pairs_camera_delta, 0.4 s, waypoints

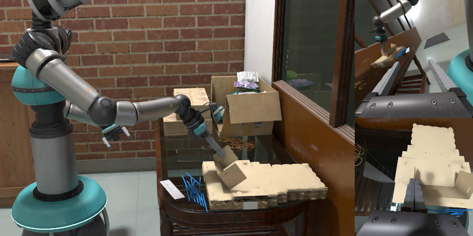R 153 123 1440, 62 74 25, 3 30 -95, 0. L -240 98 1703, 38 33 -86, -86 48 -19, 80. Camera 1144, -2 -95 -30

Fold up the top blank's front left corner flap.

R: position x=+7 y=-1 z=+1 rotation rx=-0.3 ry=-2.2 rz=+6.8
